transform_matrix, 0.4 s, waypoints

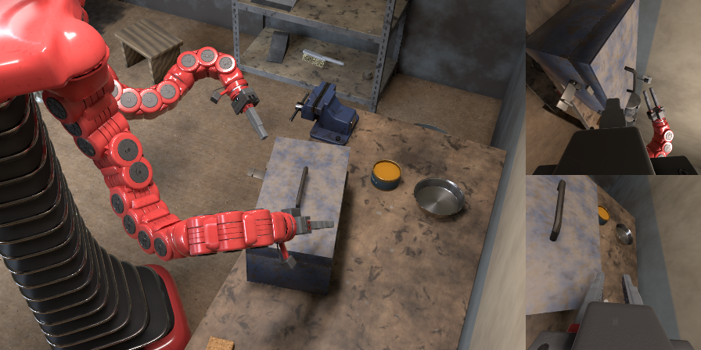R 577 -494 253, 79 23 -57, 58 -57 59, 28. L 566 -109 216, 16 -90 -40, 36 -33 87, 0. Camera 147 -1261 1361, 23 64 -73, 94 -35 0
right matrix: 0.188 0.579 0.794 0.577 0.792 -0.567 0.226 -0.494 0.581 0.586 -0.565 0.253; gripper: 0.028
left matrix: 0.920 0.356 0.163 0.566 0.287 -0.328 -0.900 -0.109 -0.267 0.875 -0.404 0.216; gripper: 0.000

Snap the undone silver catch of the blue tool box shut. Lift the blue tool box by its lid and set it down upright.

right matrix: -0.050 0.518 0.854 0.535 0.889 -0.367 0.275 -0.402 0.455 0.773 -0.442 0.237
left matrix: 0.874 0.445 0.194 0.493 0.346 -0.290 -0.892 -0.100 -0.341 0.847 -0.408 0.156
